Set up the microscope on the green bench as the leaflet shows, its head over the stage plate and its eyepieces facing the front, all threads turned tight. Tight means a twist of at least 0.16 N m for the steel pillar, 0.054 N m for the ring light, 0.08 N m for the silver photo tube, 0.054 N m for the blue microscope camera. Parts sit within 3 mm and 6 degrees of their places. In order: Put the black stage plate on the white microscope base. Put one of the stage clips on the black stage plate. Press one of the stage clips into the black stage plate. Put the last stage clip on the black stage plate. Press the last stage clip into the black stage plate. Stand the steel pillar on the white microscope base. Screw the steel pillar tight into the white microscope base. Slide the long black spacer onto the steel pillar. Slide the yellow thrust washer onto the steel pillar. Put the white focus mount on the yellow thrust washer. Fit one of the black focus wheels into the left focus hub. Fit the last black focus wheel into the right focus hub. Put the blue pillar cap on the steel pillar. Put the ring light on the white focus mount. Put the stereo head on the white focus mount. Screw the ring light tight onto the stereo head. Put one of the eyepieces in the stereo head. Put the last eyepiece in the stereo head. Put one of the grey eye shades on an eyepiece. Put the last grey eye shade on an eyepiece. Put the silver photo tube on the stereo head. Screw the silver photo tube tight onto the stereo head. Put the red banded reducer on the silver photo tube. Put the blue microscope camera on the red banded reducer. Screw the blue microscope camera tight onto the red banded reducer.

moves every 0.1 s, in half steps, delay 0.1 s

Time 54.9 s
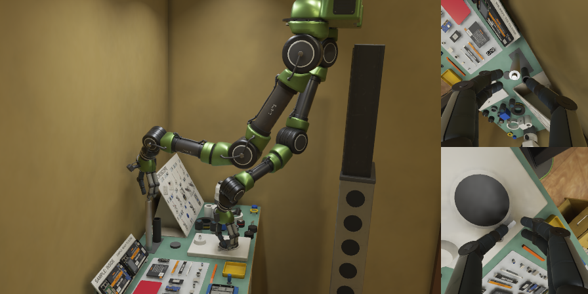C513 R514689625515598485573479435020t500481646i512519647m488518646e580594671 L435642633503600497433505575038t500528646i512473647m488473647e528589597

R502492499512426522500
R501498498514420525500
R502500499512426524500
R502500499510434522500
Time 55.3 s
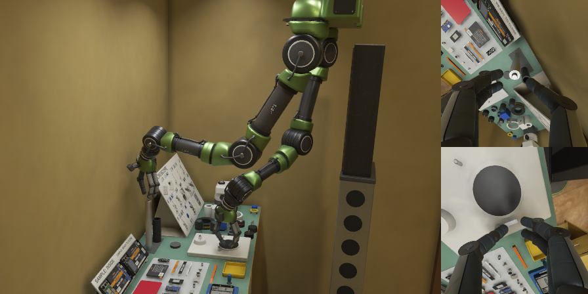C513 R514689625507600496594492467020t500481646i512519647m488518646e586596674 L435642633503600497433505575038t500528646i512473647m488473647e528589597

R502498501506456516500
R502498501504476509500
hold
hold
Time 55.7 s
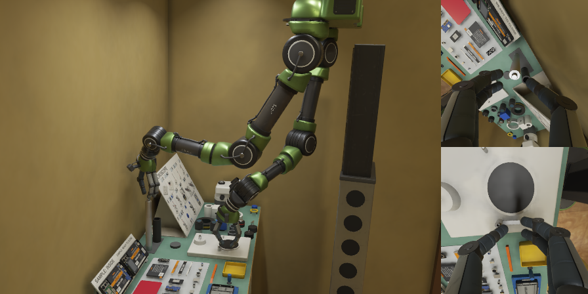C513 R514688626500600500599500487020t500481646i512519647m488518646e590597676 L435642633503600497433505575038t500528646i512473647m488473647e528589597

hold
R493500502
R484500504
R484504504
R491510502
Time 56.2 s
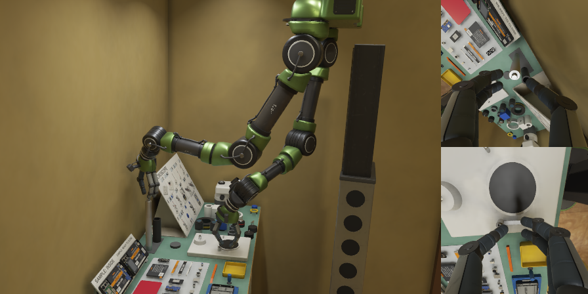C513 R512689626500600500599500487020t500481646i512519647m488518646e588597676 L435642633503600497433505575038t500528646i512473647m488473647e528589597

R498518501
R502522501
R502526501
R506532502
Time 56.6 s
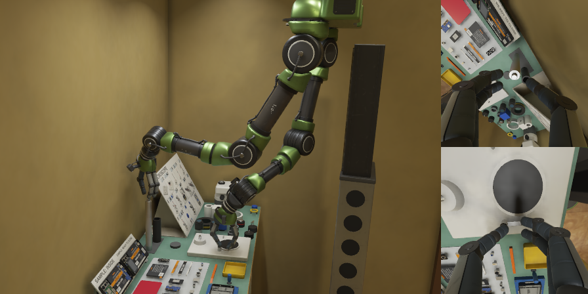C513 R511690626499600500599501486018t500483645i512519647m488518646e587596674 L435641633503600497433505575038t500528646i512473647m488473647e528589597

R508532502
Rt500495503
hold
Rt500493504
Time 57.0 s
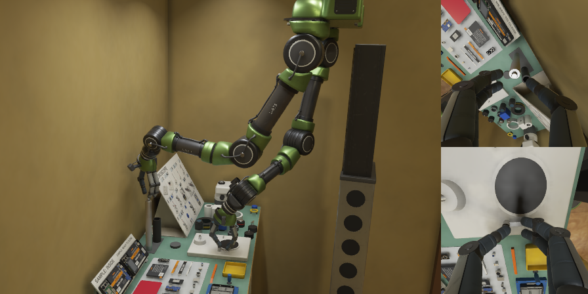C513 R510691626497600500599503486016t500485643i512519647m488518646e586596674 L435642634503600497433505575038t500528646i512473647m488473647e527589597

Rt500492505
Rt500491505
Rt500490506
Rt500489506
Rt500487506m500501500
R510530501t500485505
R510518501t500485505
R510498501t500484505
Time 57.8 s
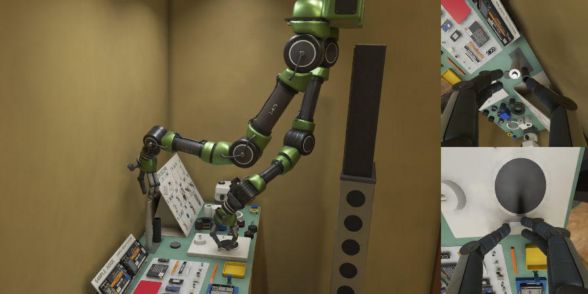C513 R510691626497600500599503486017t500485644i512519647m488519646e587596674 L435641634503600497433505574038t500528646i512473647m488473647e527589597

R510472507498502493500t500484505
R509444519500504494500t500485504
R518426547499512496500t500496501
R537422586499520498500t500507498
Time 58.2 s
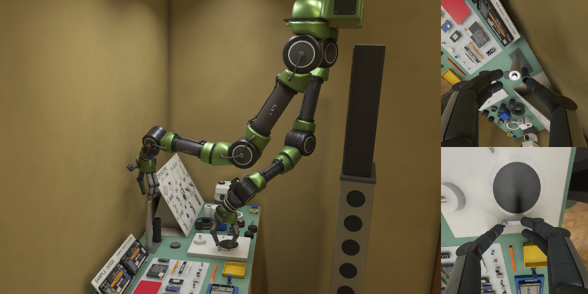C513 R512684628500600500599500484033t500469649i512519647m488519646e591598678 L434642633503600497433505574038t500528646i512473647m488473647e527589597

R556436623501528498500t500510497
R562450645501532498500t500509497
R566468653501536498500
R565484656501536498500t500502499
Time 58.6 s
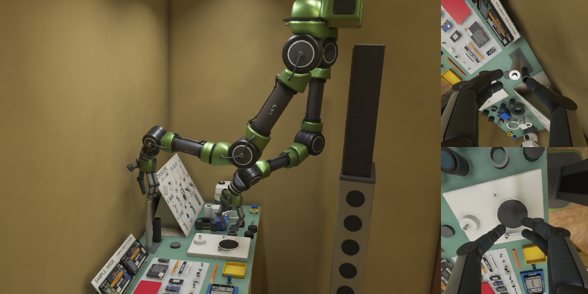C513 R521675650501600499594499467022t500479646i512519647m488519646e607599692 L435641633503600497433505575038t500528646i512473647m488473647e528589597

R565498654502538499500
R565510654502536499500
R566524653502536501500
R567540649501536502500
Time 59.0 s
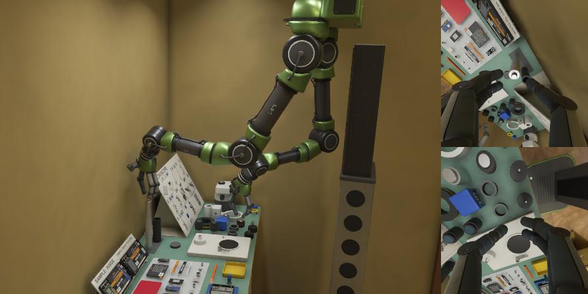C513 R531675673502600499587498450022t500480645i512519647m488519646e624597697 L435642634503600497433505575038t500528646i512473647m488473647e527589597

R566556640503534503500
R559568627503532503500
R546574599504524501500
R528570560
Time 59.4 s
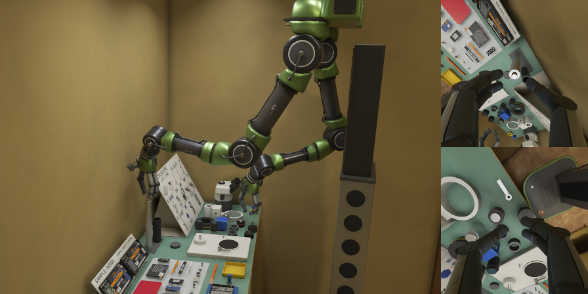C513 R542686698501600499574499433022t500480645i512519647m488519646e633594691 L435641634503600497433505574038t500528646i512473647m488473647e527589597

R512554529502506501500
R505530510
R503512503
hold
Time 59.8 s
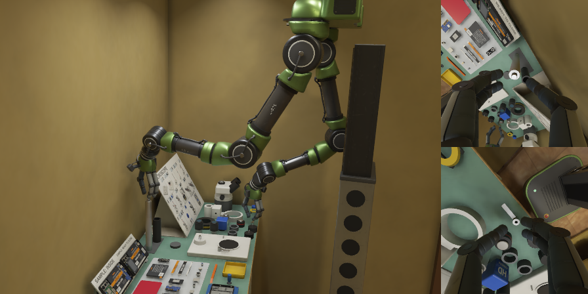C513 R543693702501600499572499431022t500480645i512519647m488519646e632595689 L435642634503600497433505575038t500528646i512473647m488473647e527589597

hold
hold
hold
hold
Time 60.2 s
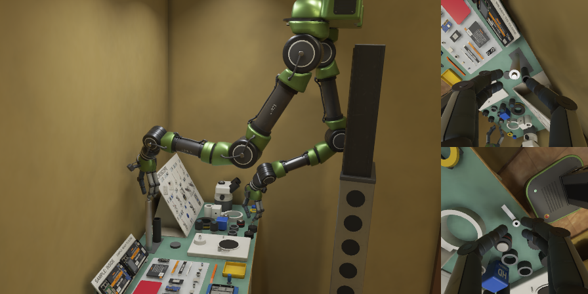C513 R543693702500600499572499431022t500480645i512519647m488519646e632595689 L435642634503600497433505575038t500528646i512473647m488473647e527589597

R501500498
hold
R501500498
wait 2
R501514498
R501528498
R501538498
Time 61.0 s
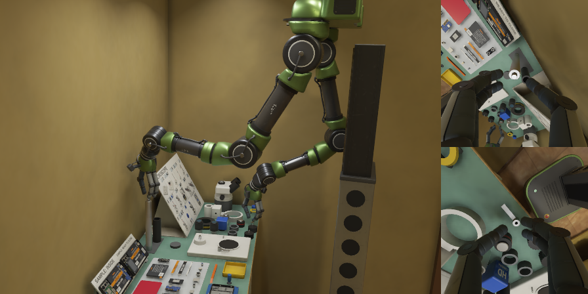C513 R543695701500600499572499431022t500480645i512519647m488519646e630595689 L435642634503600497433505575038t500528646i512473647m488473647e527589597

R501536498
R502526499
hold
hold
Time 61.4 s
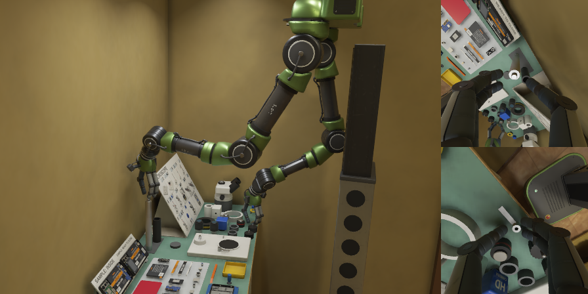C513 R543699701500600500572499431022t500480645i512519647m488519646e628596689 L435642634503600497433505575038t500528646i512473647m488473647e527589597

hold
Rt500504500i500496500m500496500
Ri500495500m500495500
Rt500505500
Rt500505500i500494500m500495500
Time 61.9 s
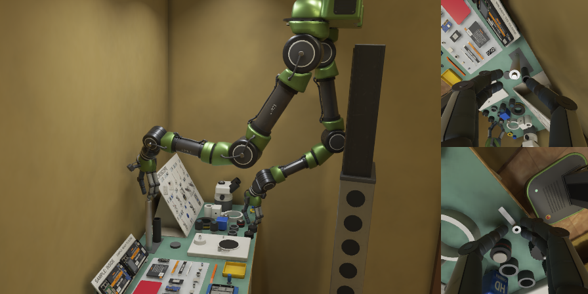C513 R543699701500600500572499431015t500483645i512516647m488515647e628596689 L435642633503600497433505575038t500528646i512473647m488473647e527589597

Rt500505500m500495500
Rt500505500i500494499
Rt500505498i500494498m500497499
Rt500509496i500490496m500493497
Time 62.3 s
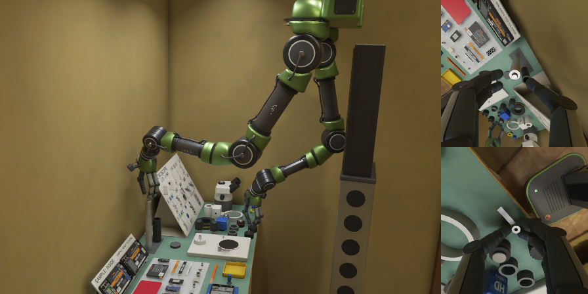C513 R543699701501600499572499431007t500488645i512514647m488511647e628596689 L435642633503600497433505575038t500528646i512473647m488473647e527589597

Rt500512494i500488495m500490496
Rt500510496i500489496
R500496500m500493497
R501478498499502502500i500489496m500495498
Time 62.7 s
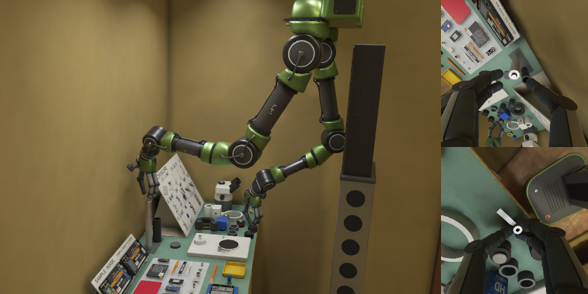C513 R543700701501600499572499431001t500492644i512512646m488507645e628596689 L435642634503600497433505575038t500528646i512473647m488473647e527589597

R497456495499506502500
R486430477497522503500
R469412458493542502500
R454406437487564502500
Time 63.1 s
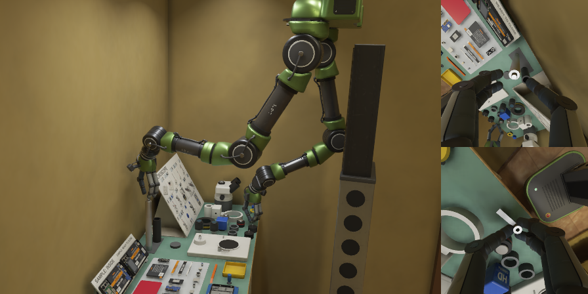C513 R542692700499600499567500426001t500491644i512512646m488507645e630595691 L435642634503600497433505575038t500528646i512473647m488473647e527589597

R443412425484576504500
R438428419484582504500
R435442416484584504500
R435462415485584502500
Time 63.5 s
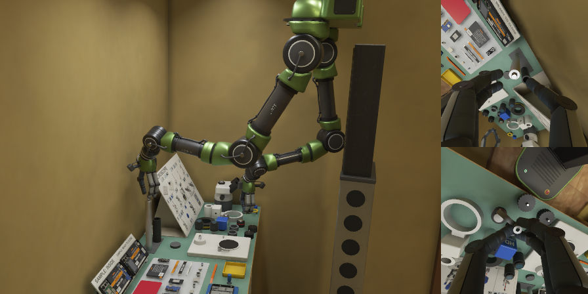C513 R532678687494599492530494405001t500491644i512512646m488507645e620598693 L435642634503600497433505575038t500528646i512473647m488473647e527589597

R437478415485584500500
R439496416488584499500
R443508417490584497500
R447522418494584492500
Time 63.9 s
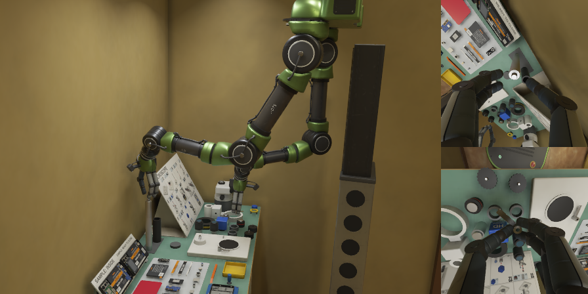C513 R521675673488599488482486403001t500491644i512512646m488507645e602599689 L435642633503600497433505574038t500528646i512473647m488473647e528589597

R452534421497582489500
R459544428503576482500
R468548439506568479500
R481548457507548483500
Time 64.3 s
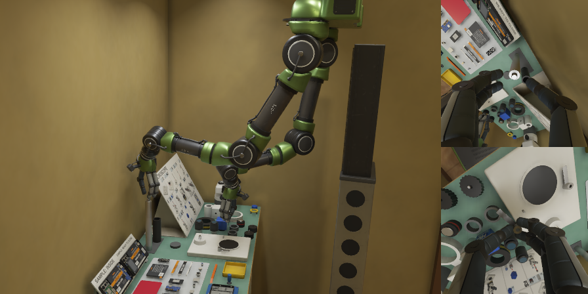C513 R512682659492599494435490425001t500491644i512512646m488507645e580596680 L435642633503600497433505575038t500528646i512473647m488473647e528589597

R492546477503528488500
R502532492
R504516499
hold
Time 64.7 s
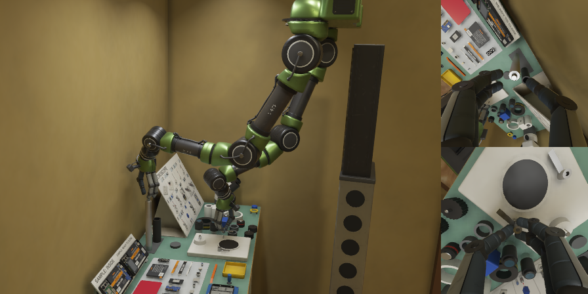C513 R511688655497600496426495433001t500491644i512512646m488507645e571592676 L435642633503600497433505575038t500528646i512473647m488473647e528589597

hold
hold
hold
R501504502
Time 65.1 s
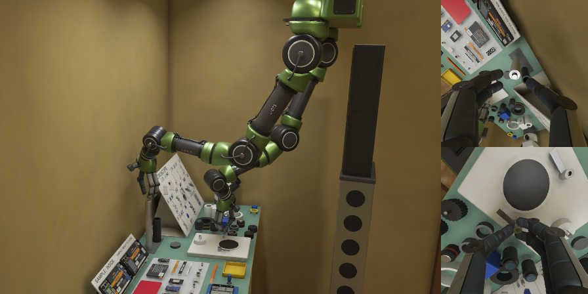C513 R511688656497600496426495433001t500491644i512512646m488507645e571592676 L435642633503600497433505575038t500528646i512473647m488473647e528589597

R501508504498500499500
R503512505496502499500
R503512505
R503510503496502499500
